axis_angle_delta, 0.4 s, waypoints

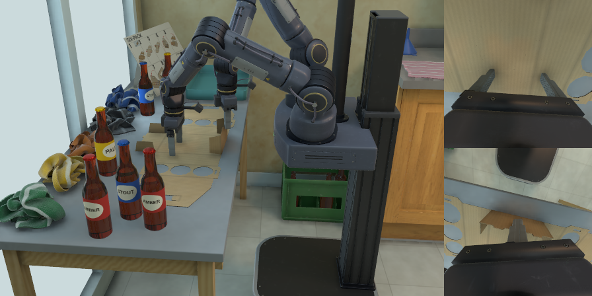R 343 1 79, 0 0 -100, -31 95 0, 0. L 523 49 14, 1 0 -100, 2 100 0, 100. Base. Camera 177 1523 719, 11 -90 -43, -99 -12 -1

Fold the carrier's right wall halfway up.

right position: 1.4 -1.0 3.9; rotation: -0.04 -0.07 -1.00 4.7; gripper: 3.3
left position: -0.3 0.1 -0.8; rotation: 0.10 0.99 0.09 0.5; gripper: 10.0
base: 0.0 0.0 0.0
